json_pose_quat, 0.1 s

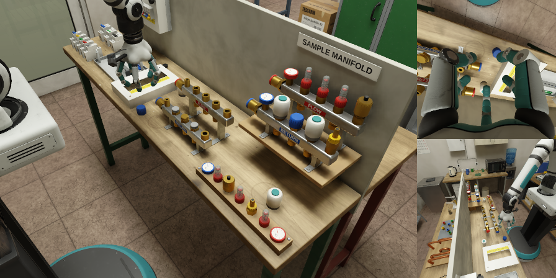R 493 152 170, 1 4 -100, 60 80 4, 70, tips 0 -43 147, 41 -13 147, 25 35 147, -25 35 147, -41 -13 147. Base. Camera 93 -744 768, 45 59 -68, 78 -62 -2
{"arm": {"position": [0.493, 0.152, 0.170], "rotation": [0.000, -0.318, -0.948, -0.019], "gripper": 0.070, "thumb": [0.000, -0.043, 0.147], "index": [0.041, -0.013, 0.147], "middle": [0.025, 0.035, 0.147], "ring": [-0.025, 0.035, 0.147], "little": [-0.041, -0.013, 0.147]}, "base": [0.000, 0.000, 0.000]}

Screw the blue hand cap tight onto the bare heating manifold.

{"arm": {"position": [0.492, 0.165, 0.149], "rotation": [-0.006, -0.239, -0.970, -0.034], "gripper": 0.050, "thumb": [0.000, -0.032, 0.147], "index": [0.030, -0.009, 0.147], "middle": [0.018, 0.026, 0.147], "ring": [-0.018, 0.026, 0.147], "little": [-0.030, -0.010, 0.147]}}
